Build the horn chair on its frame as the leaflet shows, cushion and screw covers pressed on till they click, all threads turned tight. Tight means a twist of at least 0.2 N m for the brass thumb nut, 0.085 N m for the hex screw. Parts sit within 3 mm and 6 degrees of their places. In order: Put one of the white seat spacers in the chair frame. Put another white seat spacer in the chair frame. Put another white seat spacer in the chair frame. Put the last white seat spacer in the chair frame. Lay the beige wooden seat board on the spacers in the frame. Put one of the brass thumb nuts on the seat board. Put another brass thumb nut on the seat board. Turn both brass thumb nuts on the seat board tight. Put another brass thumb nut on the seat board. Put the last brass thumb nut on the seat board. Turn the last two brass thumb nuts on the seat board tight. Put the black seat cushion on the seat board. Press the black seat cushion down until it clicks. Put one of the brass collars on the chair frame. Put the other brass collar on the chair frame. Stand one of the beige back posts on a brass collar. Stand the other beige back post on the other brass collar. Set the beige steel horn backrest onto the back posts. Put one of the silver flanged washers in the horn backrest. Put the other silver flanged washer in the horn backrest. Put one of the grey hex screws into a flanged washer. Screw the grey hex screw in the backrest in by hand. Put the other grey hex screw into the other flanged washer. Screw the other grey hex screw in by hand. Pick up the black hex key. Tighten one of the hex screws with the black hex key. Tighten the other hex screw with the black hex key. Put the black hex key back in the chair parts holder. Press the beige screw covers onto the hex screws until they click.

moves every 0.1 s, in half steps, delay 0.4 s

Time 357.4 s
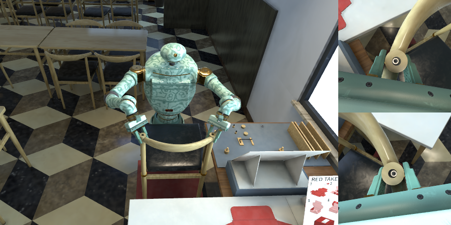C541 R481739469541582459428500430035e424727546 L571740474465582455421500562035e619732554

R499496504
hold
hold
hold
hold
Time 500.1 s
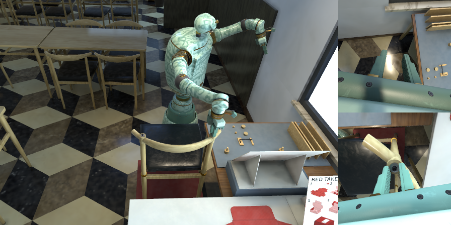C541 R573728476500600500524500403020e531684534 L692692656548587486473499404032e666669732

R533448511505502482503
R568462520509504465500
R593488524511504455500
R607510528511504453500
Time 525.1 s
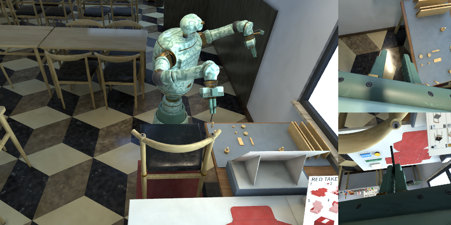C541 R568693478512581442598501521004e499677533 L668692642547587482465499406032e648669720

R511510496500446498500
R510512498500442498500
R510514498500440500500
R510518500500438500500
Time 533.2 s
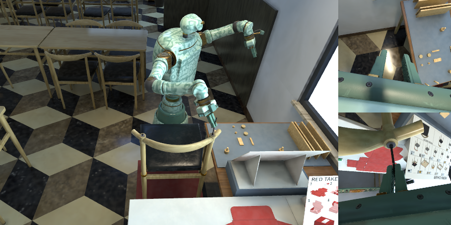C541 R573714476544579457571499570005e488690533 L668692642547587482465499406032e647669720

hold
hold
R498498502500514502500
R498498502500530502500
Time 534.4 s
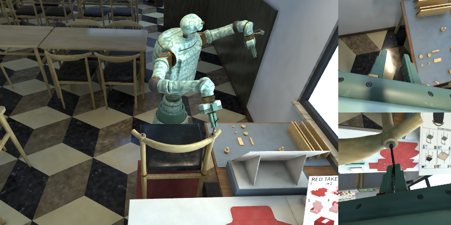C541 R573714476523580444592500539005e495689532 L668692642547587482465499406032e647669720

R498500502500536500500
R497500504500536500500
R498500502502536500500
R497500504502534500500
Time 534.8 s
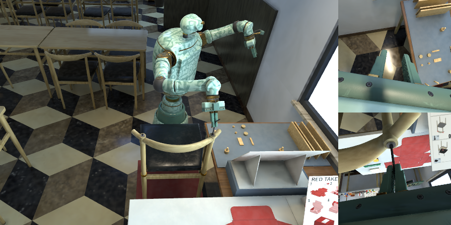C541 R573714476507580440599500512004e502687532 L668692642547587482465499406032e647669720

R497500504500522500500
hold
hold
R498500502502498500500
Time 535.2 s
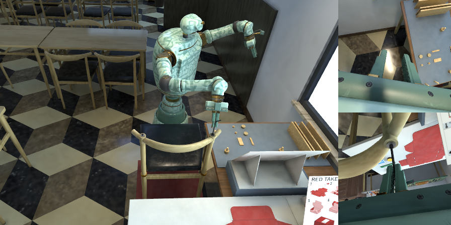C541 R573714476491580440599500486004e511685532 L668692642547587482465499406032e647669720

R498500502502486502500
R498498502502476502500e474496498
R498494502502482500500
R497490504
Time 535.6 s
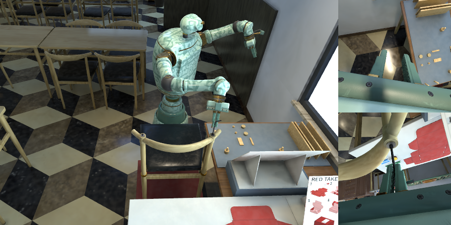C541 R573714476490579440599500483004e511685532 L668692642547587482465499406032e647669720

R499488504
R499486504
R500486502500498500500
R500488500
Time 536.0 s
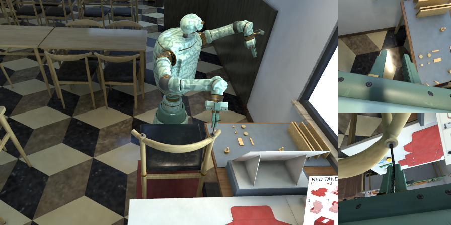C541 R573713476496580440600500494005e508685532 L668692642547587482465499406032e647669720

R500492500
hold
hold
hold
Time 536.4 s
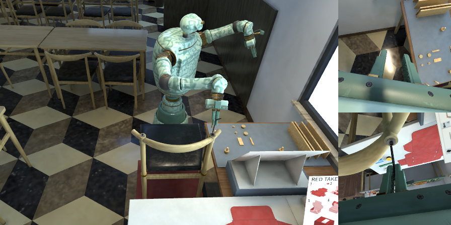C541 R573711476496580440600501495004e508684532 L668692642547587482465499406032e647669720

R499472504502500500500
R500450510506504499500
R507460535521514497500
R513486563537524495500
R520516582543530494500
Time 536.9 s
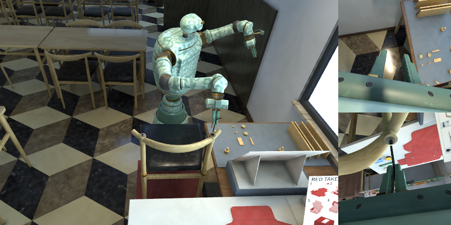C541 R573710476496580440600501495004e509683532 L668692642547587482465499406032e647669720

R527540593544532492500
R528556597538528491500
R526562595530524490500
R525566591522520491500
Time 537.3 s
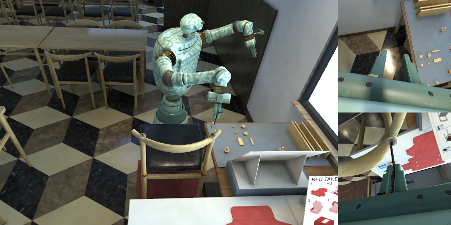C541 R575704486493590457598500483004e516677534 L668692642547587482465499406032e647669720

R524566584517514494500
R520554568513510496500
R515540549509506497500
R506522527
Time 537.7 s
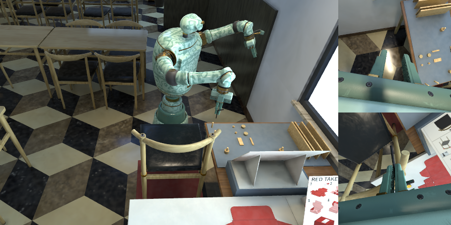C541 R581715506492598481593500464004e517678534 L668692642547587482465499406032e647669720

R500508510502502498500
hold
hold
B501503500
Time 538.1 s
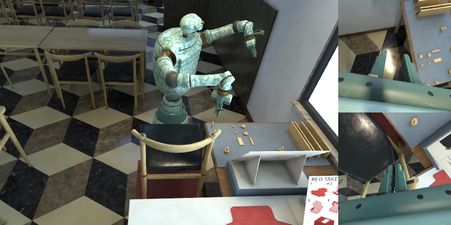C541 R585726518494599488591501458004e517681534 L668692642547587482465499406032e647669720

B505513500
B510526499
B515538499
B518547499
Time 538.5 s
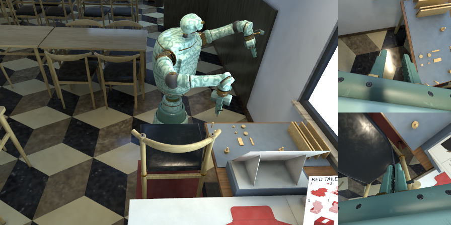C541 R585726519494599489590501457004e517681534 L668692642547587482465499406032e648669720

B520553498
B521554498
B520552498
B518547499
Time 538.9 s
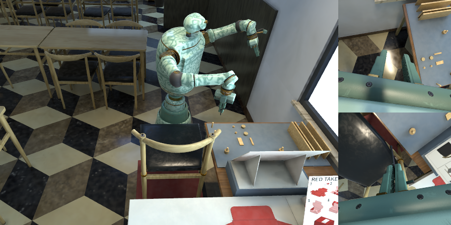C541 R596726526494599489590500457004e531681543 L679692649547587482465500406032e662669729

B514537499
B510525499
B505512500
hold
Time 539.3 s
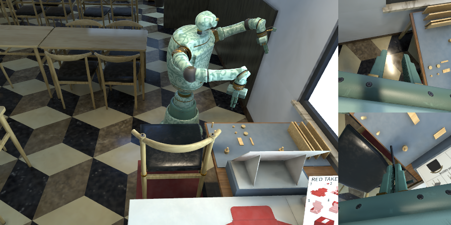C541 R616726539494599489590501456004e550681556 L700692662546587482465499406032e682669741

hold
R498498500
hold
hold
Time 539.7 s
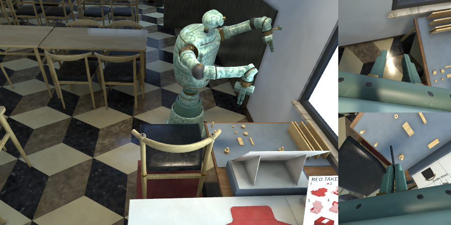C541 R624726545494599489590501456004e556681560 L708692667546587482465499407032e688669745

hold
hold
hold
hold
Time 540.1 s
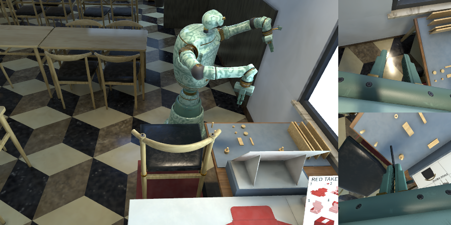C541 R624726544494599489590501456004e556681560 L708692667546587482465499406032e688669745

R514530500509508495500
R533562499518516491500
R545584499529526482500
R551594499536536473500
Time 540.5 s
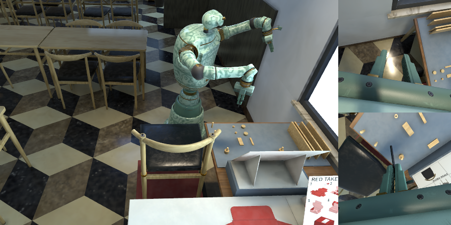C541 R624726544494599489590501456004e556681560 L708692667547587482465499406032e688669745

R551594499538542465500
R545584499536544463500
R539574498532544462500
R537570497528546460500
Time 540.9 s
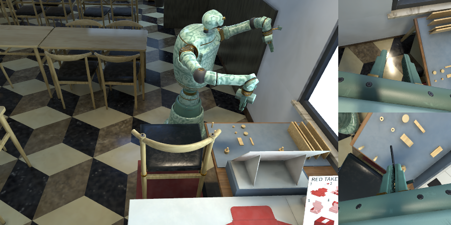C541 R633743544505599510580501440004e560691560 L708692667547587482465499406032e688669745

R535568495525548457500
R533566493521548457500
R530566490517548456500
R526570490512548457500
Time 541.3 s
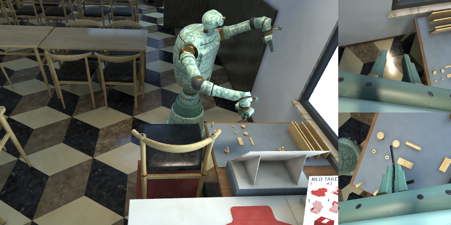C541 R642760544537589526556501417005e556705560 L708692667547587482465499407032e688669745

R520576489508546461500
R514580490505540468500
R507566495501524480500
R500546498
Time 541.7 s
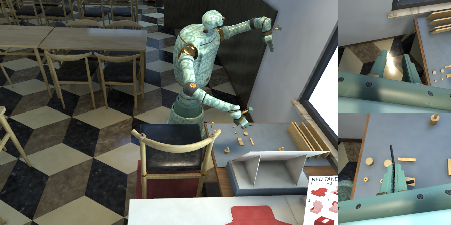C541 R649775542570569518524500403004e547718562 L708692667546587482465499406032e688669745

R498530500
R500520500
R500510500
hold
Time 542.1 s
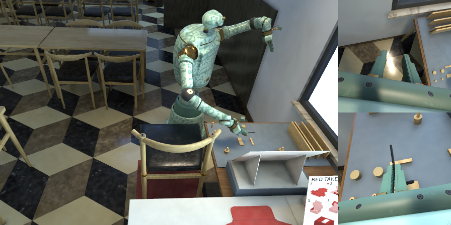C541 R651789541582557505506500400004e546730567 L708692667547587482465499406032e688669745

hold
hold
R500514502499502504500
R500530502499502506500
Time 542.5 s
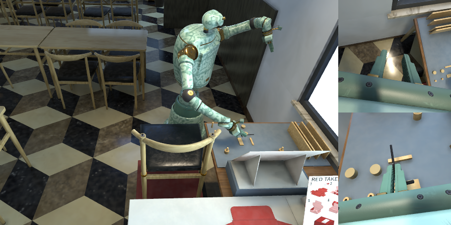C541 R651792541582557505506500400004e547732568 L708692667547587482465499406032e688669745

R500536502499500506500
R498532502499500506500
R498518502
hold
hold
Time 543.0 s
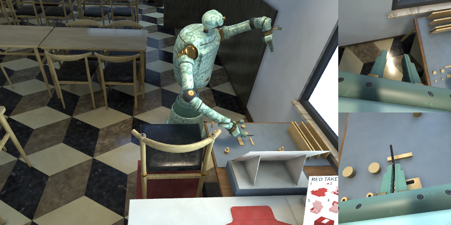C541 R651796541580559504505500400004e549734569 L708692667547587482465499406032e688669745

R500498502
hold
R500504500
R500508500
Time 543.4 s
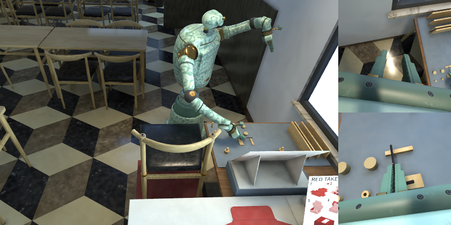C541 R651800541579561504505500400004e550734570 L708692667547587482465499406032e688669745

R500510502
R498510502
R498512500
R498510500
hold
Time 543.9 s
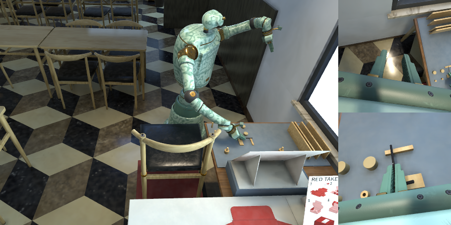C541 R651801541579561504505500400004e551736571 L708692667547587482465499406032e688669745

R500498500
hold
hold
hold
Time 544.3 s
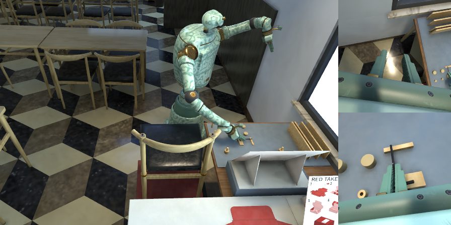C541 R651803541579561504505500400004e552737572 L708692667547587482465499406032e688669745

hold
R500500502
R500500502500500500517
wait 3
R500494500 L498498500500502500508
